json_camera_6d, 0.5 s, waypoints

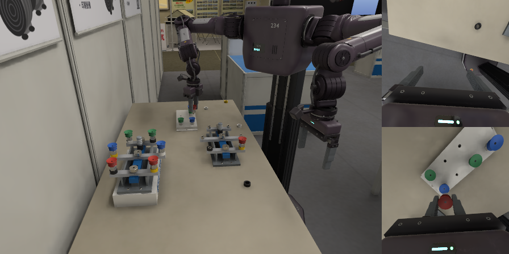R 14 -98 1347, 2 90 43, 58 -36 73, 32. L 366 81 777, 2 90 43, -20 -42 88, 110. Base. Camera 609, -2 -90 -44
{"right": {"position": [0.014, -0.098, 1.347], "rotation": [-0.815, -0.239, 0.527, 0.579, -0.361, 0.731], "gripper": 0.032}, "left": {"position": [0.366, 0.081, 0.777], "rotation": [-0.979, 0.106, -0.176, -0.205, -0.421, 0.884], "gripper": 0.110}, "base": [0.000, 0.000, 0.000]}

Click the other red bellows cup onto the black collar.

{"right": {"position": [0.052, -0.034, 1.156], "rotation": [-0.816, -0.238, 0.527, 0.578, -0.364, 0.730], "gripper": 0.000}, "left": {"position": [0.366, 0.082, 0.776], "rotation": [-0.979, 0.106, -0.176, -0.205, -0.422, 0.883], "gripper": 0.110}, "base": [0.000, 0.000, 0.000]}
